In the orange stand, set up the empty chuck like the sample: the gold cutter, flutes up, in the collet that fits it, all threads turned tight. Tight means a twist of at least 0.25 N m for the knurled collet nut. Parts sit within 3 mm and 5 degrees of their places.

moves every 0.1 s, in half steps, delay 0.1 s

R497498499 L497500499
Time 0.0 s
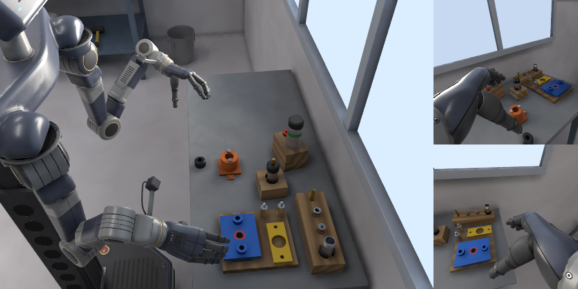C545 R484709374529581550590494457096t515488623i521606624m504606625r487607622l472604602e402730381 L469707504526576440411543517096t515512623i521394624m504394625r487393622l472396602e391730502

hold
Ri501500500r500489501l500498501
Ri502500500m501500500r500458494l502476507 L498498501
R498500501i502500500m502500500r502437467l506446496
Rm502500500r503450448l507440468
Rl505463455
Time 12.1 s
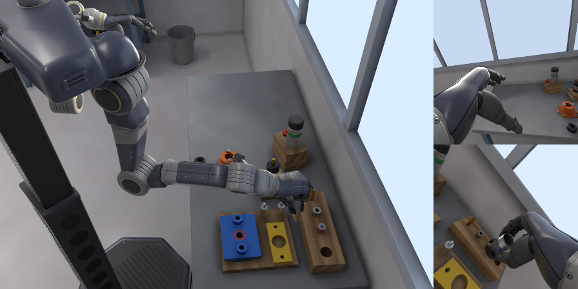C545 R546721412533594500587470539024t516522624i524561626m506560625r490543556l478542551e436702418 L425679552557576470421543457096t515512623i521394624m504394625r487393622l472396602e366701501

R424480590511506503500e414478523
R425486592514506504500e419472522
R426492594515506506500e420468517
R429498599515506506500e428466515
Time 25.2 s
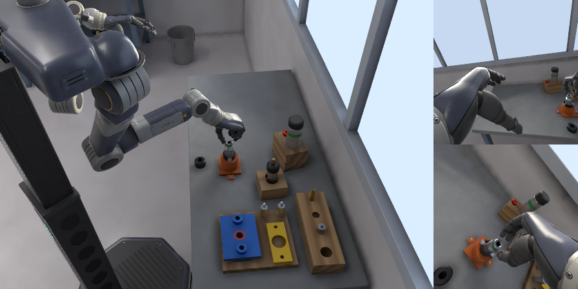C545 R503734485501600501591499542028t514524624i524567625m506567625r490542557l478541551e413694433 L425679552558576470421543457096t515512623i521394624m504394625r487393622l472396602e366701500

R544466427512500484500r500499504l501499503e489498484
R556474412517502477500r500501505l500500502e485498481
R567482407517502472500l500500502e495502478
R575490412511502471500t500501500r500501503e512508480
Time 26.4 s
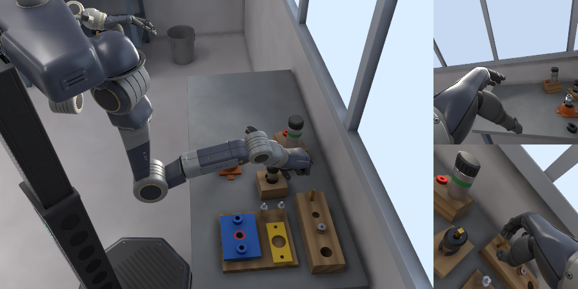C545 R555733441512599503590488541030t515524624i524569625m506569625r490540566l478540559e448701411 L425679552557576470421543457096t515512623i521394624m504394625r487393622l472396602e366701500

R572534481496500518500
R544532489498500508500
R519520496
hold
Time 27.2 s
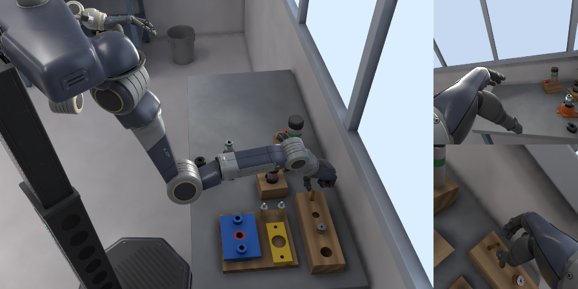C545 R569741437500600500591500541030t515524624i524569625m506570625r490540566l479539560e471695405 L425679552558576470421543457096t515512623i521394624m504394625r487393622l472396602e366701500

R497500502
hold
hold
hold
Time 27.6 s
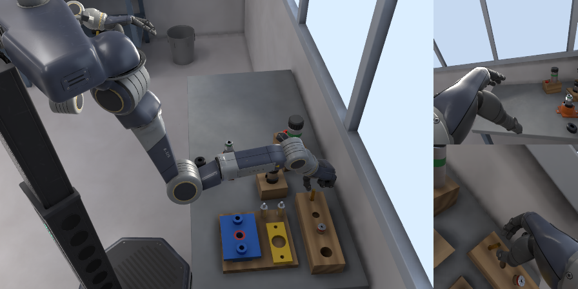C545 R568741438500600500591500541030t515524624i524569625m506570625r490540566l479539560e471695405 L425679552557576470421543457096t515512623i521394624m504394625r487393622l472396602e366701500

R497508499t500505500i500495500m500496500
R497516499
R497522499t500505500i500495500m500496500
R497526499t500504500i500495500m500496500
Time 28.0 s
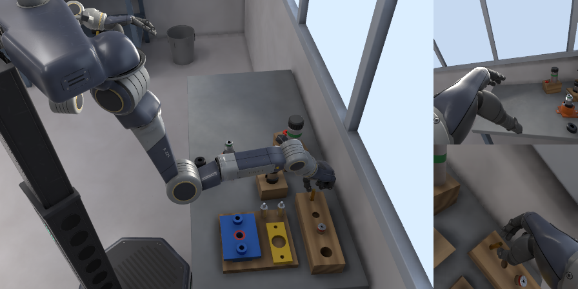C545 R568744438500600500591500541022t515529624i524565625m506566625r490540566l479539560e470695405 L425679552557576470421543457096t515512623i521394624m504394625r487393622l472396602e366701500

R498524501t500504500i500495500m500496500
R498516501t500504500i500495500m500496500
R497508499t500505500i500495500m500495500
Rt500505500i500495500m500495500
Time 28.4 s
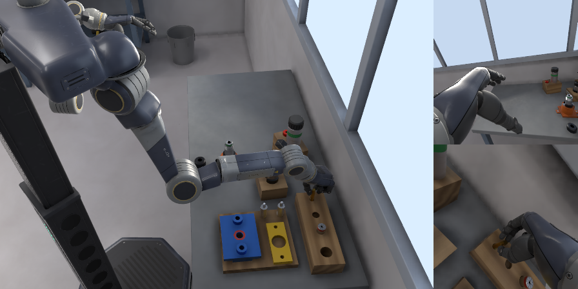C545 R568748438500600500591500541012t515533624i524559626m506561625r490540566l479539560e470696406 L425679552557576470421543457096t515512623i521394624m504394625r487393622l472396602e366701500

Rt500505500i500494500m500495500
Rt500505500i500494500m500495500
Rt500503499i500499499m500499499
Rt501507497i499498498m500498498r500500499l500501499
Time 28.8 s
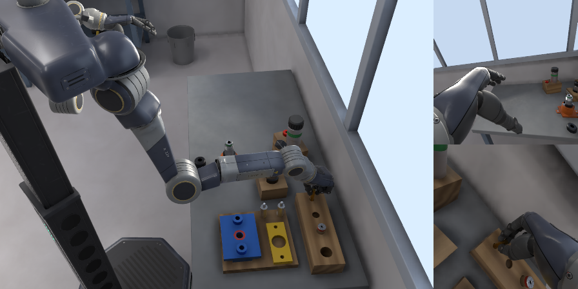C545 R568749438500600500591500541004t515536625i524554626m506557626r490540566l479539560e470696406 L425679552557576470421543457096t515512623i521394624m504394625r487393622l472396602e366701500

Rt501512495i499497497m500496497r500500497l500500497
Ri499495498m500495497l501500497
Rm500494498r500500497l501500497
Rr500500497l501501497
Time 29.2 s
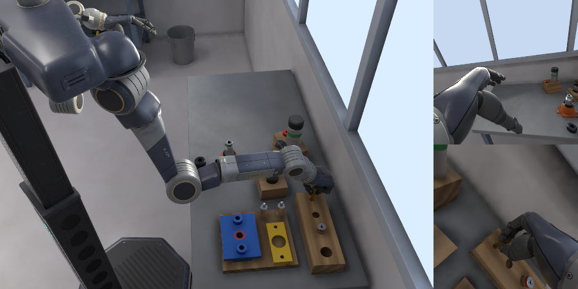C545 R568749438500600500591500541002t515539624i524554625m506558625r490540563l479539557e470696406 L425679552557576470421543457096t515512623i521394624m504394625r487393622l472396602e366701500

Rr500500497
Rm499494497r500500497l500500498
Rr500500497l500500498
R499496498
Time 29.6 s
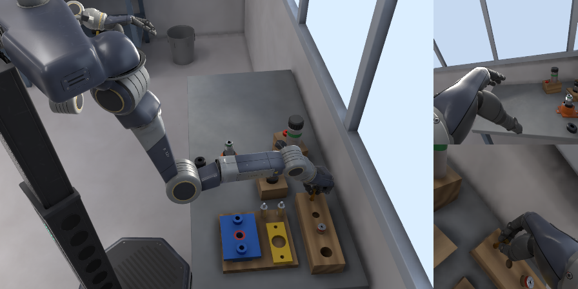C545 R568749438500600500591500541002t515539624i524553625m506557625r491540560l479540554e470696406 L425679552557576470421543457096t515512623i521394624m504394625r487393622l472396602e366701500

hold
Rt500509497i499497499r499501498l500501499
hold
hold
R497478499m500494497r500502499l500501499e504498491
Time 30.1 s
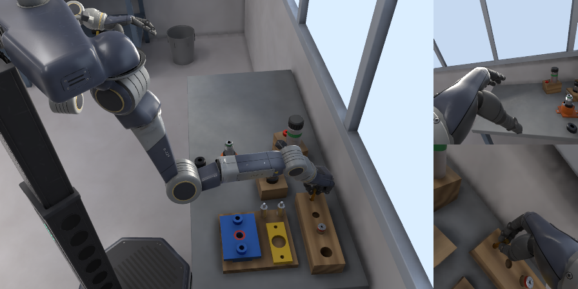C545 R568748438500600500591500541001t515539624i524553625m506557625r490541557l479541552e470696406 L425679552557576470421543457096t515512623i521394624m504394625r487393622l472396602e366701500

R497460499
R497448499
R496444505
R487444521503500496500
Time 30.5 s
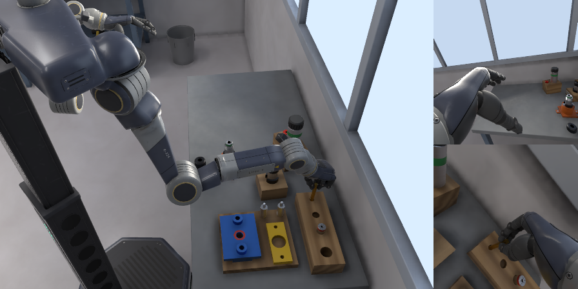C545 R568740438500600500591500541001t515539624i524553625m506557625r490542556l478542551e470695405 L425679552557576470421543457096t515512623i521394624m504394625r487393622l472396602e366701500

R473448542503500489500
R451450564506500478500
R435450577512500468500
R421454581515500466500
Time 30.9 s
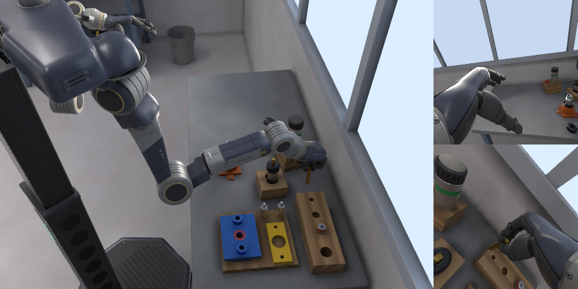C545 R561729449512599504591487540001t515539624i524553625m506557625r490542556l478542551e464698407 L425679552557576470421543457096t515512623i521394624m504394625r487393622l472396602e366701500

R416458579516498471500
R414462575514498483500
R412466572511498496500
R409468567506498506500
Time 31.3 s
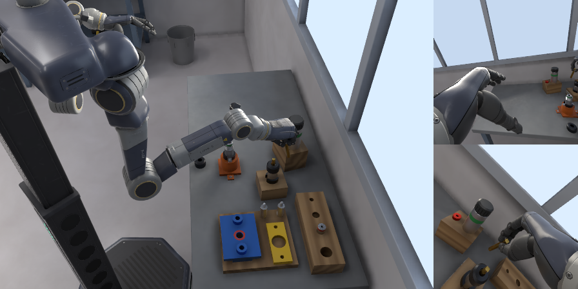C545 R544719466530594515586467538001t515539624i524553625m506557625r490542556l478542551e442702414 L425679552558576470421543457096t515512623i521394624m504394625r487393622l472396602e366701501

R406468562498498517500
R402470555490500526500
R399472549485500531500
R400478542482500529500
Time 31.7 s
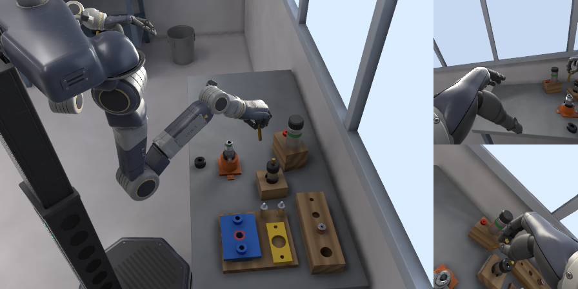C545 R522713480516598512590480540001t515539624i524553625m506557625r490542556l478542551e439702413 L425679552557576470421543457096t515512623i521394624m504394625r487393622l472396602e366701501

R406488532483498523500e567496501
R426500519487498514500e535496501
R449512508492500507500
R471510502t499508497m500493497r500501499
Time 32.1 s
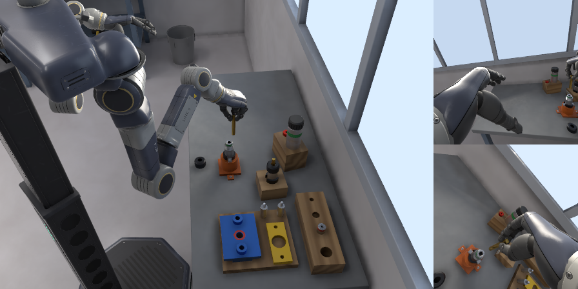C545 R504712486503600502591497541001t515539624i524553625m506557625r490542556l478542551e450701413 L425679552557576470421543457096t515512623i521394624m504394625r487393622l472396602e366701501

R490504499499500503500
hold
hold
hold
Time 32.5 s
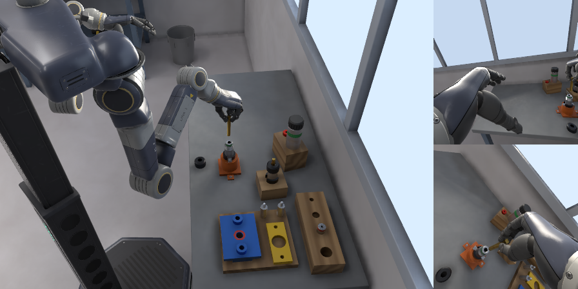C545 R502713487502600501591498541001t515539624i524553625m506557625r490543556l478542551e449701413 L425679552558576470421543457096t515512623i521394624m504394625r487393622l472396602e366701500

hold
R498500497
hold
hold
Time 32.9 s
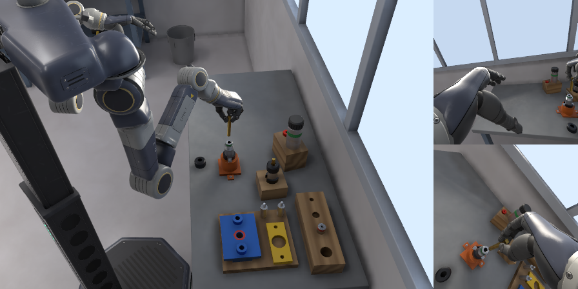C545 R502713486501600501591498541001t515539624i524553625m506557625r490543556l478542551e448701413 L425679552557576470421543457096t515512623i521394624m504394625r487393622l472396602e366701500

R501500497
hold
hold
R499510498
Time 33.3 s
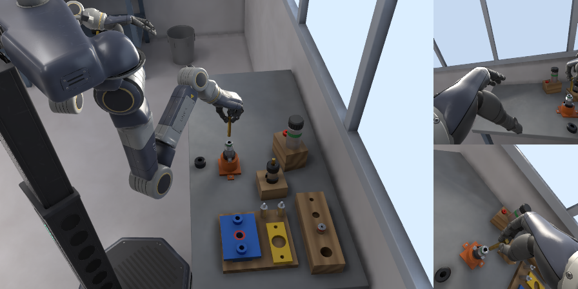C545 R502713486501600501591498541001t515539624i524553625m506557625r490543556l478542551e448701413 L425679552557576470421543457096t515512623i521394624m504394625r487393622l472396602e366701500

R497522499
R498528501
R498528501
R499522498
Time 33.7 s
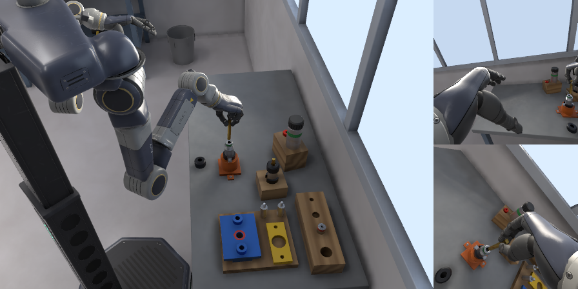C545 R502718487501600501591498541001t515539624i524553625m506557625r490543556l478542551e445702413 L425679552557576470421543457096t515512623i521394624m504394625r487393622l472396602e366701500

R499516498
R499514498
R499514498
hold
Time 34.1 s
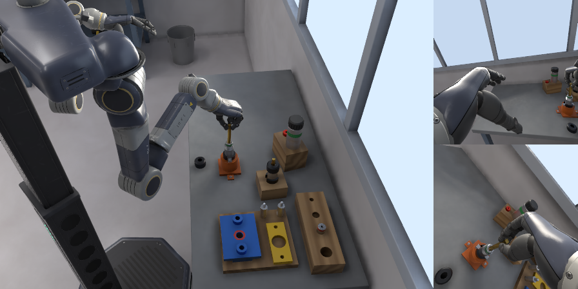C545 R502722487501600501591498541001t515539624i524553625m506557625r490543556l478542551e441702412 L425679552557576470421543457096t515512623i521394624m504394625r487393622l472396602e366701500

hold
hold
R498512497501500497500
R496526497
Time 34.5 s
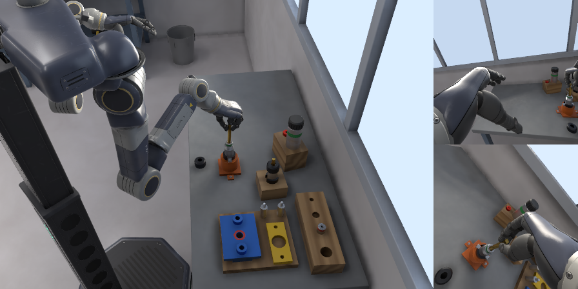C545 R502723487502600501591498541001t515539624i524553625m506557625r490543556l478542551e440702412 L425679552557576470421543457096t515512623i521394624m504394625r487393622l472396602e366701500

R495532496501500497500
R495532496502500495500
R496530497
R496524497
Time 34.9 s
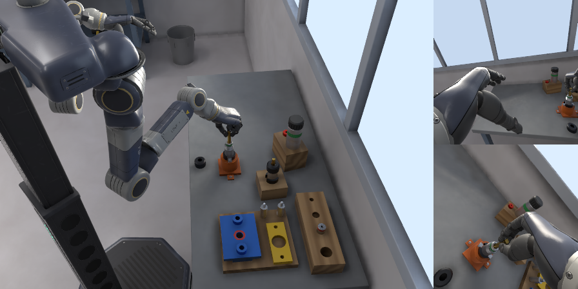C545 R501730486505600502591495541001t515539624i524553625m506557625r490543556l478542551e433701412 L425679552557576470421543457096t515512623i521394624m504394625r487393622l472396602e366701500

R499520498502500499500
R499516498
R499508498
hold
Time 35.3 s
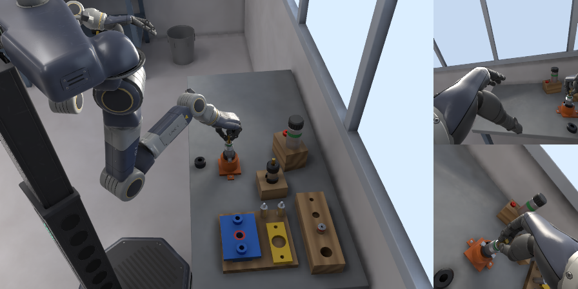C545 R501735487505600502591495541001t515539624i524553625m506557625r490543556l478542551e429700412 L425679552557576470421543457096t515512623i521394624m504394625r487393622l472396602e366701500

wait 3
Rt499504499i499499500m500496499
R499496498t500499500i500499500m500499500
R499494498t500498500i500501500m500501500
R499490498t500498500i500503500m500503500
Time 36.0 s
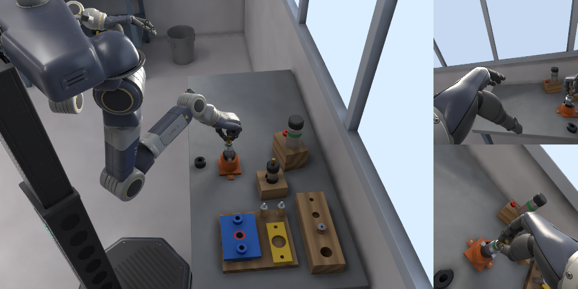C545 R501734487505600502591494541003t515537624i524553625m506558625r490543556l478542551e429700412 L425679552557576470421543457096t515512623i521394624m504394625r487393622l472396602e366701500

R498476497t500497500i500505500m500504500
R497464499500496500500t500492500i500511500m500508500r500499502l500499501
R490470515500486500500t500484500i500518500m500515500r500497503l501497503
R482488529502476499500t500477500i500523500m500522500r500498506l501498505
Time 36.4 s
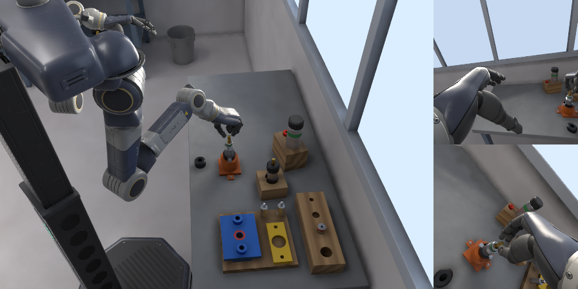C545 R501729487505600502590494543017t515531624i524561625m506565625r490542557l478541552e431701412 L425679552558576470421543457096t515512623i521394624m504394625r487393622l472396602e366701500

R469512538504464495500t500479500i500521500m500519500r500499504l500499503
R454530541508456493500l500500502
R442540532513452490500r500500502l500500502
R437546514515452489500
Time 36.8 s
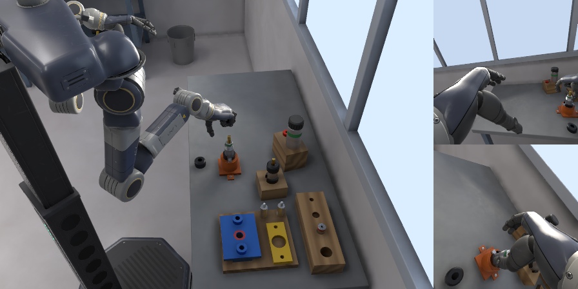C545 R493732496507599508574489567062t515508624i524585625m506586625r490541561l478539556e429700411 L425679552557576470421543457096t515512623i521394624m504394625r487393622l472396602e366701500

R440548495508452493500r500500502
R446552482496452497500r500500502l501500502
R454558475485452502500r500500502
R462560473480452504500r500500502l500500502
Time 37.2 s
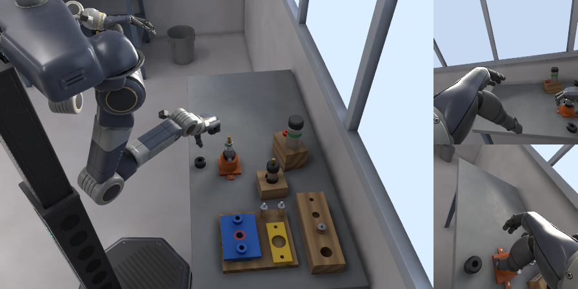C545 R480744495507599513544486588064t515507624i524586625m506586625r490540564l479539558e417697407 L425679552558576470421543457096t515512623i521394624m504394625r487393622l472396602e366701500

R474560478482456505500l500500501
R483560482485460506500
R491550489491468505500
R494536494497476502500
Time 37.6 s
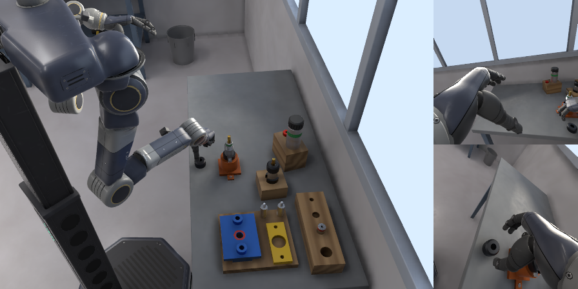C545 R475757491501600501514499599064t515507624i524586625m506586625r490540566l479539559e423698406 L425679552557576470421543457096t515512623i521394624m504394625r487393622l472396602e366701501

R498518497498486501500
hold
hold
hold
